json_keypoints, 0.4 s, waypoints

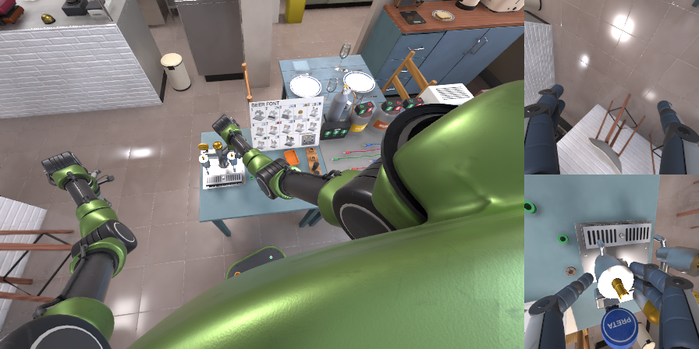R 638 -134 963, 9 27 -96, 29 92 28, 50, tips 0 -34 145, 12 33 147, -12 33 147. L 688 442 1044, 45 16 -88, -89 4 -45, 126, tips 0 75 145, 12 -74 147, -12 -74 147. Base. Head -27 63. Camera 93 -27 1816, 40 -20 -89, -45 -89 0
{"right": {"points": [627.2, -165.7, 1077.9, 627.7, -165.9, 952.9, 648.1, -101.8, 972.5], "thumb": [0.0, -34.4, 145.3], "index": [11.5, 32.8, 146.5], "middle": [-11.5, 32.7, 146.8]}, "left": {"points": [634.6, 422.9, 1149.7, 623.2, 445.3, 1011.5, 753.6, 439.6, 1077.0], "thumb": [0.0, 75.2, 145.4], "index": [11.5, -74.1, 146.5], "middle": [-11.5, -74.1, 146.5]}, "base": [0.0, 0.0, 0.000], "head": [-0.464, 1.100]}

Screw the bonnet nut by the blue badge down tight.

{"right": {"points": [654.2, -163.2, 1078.2, 655.5, -163.2, 953.2, 623.0, -104.1, 972.6], "thumb": [0.0, -33.9, 145.3], "index": [11.5, 33.1, 146.6], "middle": [-11.5, 33.0, 146.9]}, "left": {"points": [634.6, 422.9, 1149.6, 623.3, 445.4, 1011.4, 753.7, 439.7, 1077.0]}, "base": [-0.1, 0.2, 0.000], "head": [-0.467, 1.100]}
